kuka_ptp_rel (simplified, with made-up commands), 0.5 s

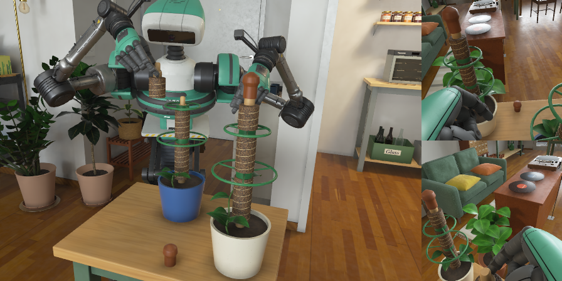R joints 95 33 -42 107 67 -87 79, 551 -20 430, 5 64 -77, 100 -7 0, 8, tips 15 30 124, 15 61 125, 7 45 63, -10 43 56, -22 42 51. L joints 62 55 -14 120 78 -91 53, 503 189 338, -2 -48 -87, -100 4 0, 42, tips 15 -7 125, 15 -86 126, 7 -43 74, -10 -40 66, -21 -39 60. Torso joints 156. Base. Camera 1390 81 516, -95 5 -30, 4 100 4

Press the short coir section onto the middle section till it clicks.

R: PTP_REL {A1 1.31, A2 -5.59, A3 -1.31, A4 3.27, A5 0.31, A6 -1.19, A7 3.73}
R: GRIP(0.0)
R: SET_thumb({thumb_x -0.1, thumb_y -5.4, thumb_z 1.9})
R: SET_index({index_x -0.6, index_y 4.0, index_z 2.0})
R: SET_middle({middle_x 0.0, middle_y -0.1, middle_z -1.0})
L: PTP_REL {A1 0.14, A2 -0.08, A3 -0.13, A4 -0.02, A5 -0.07, A6 -0.06, A7 0.06}
L: GRIP(42.8)
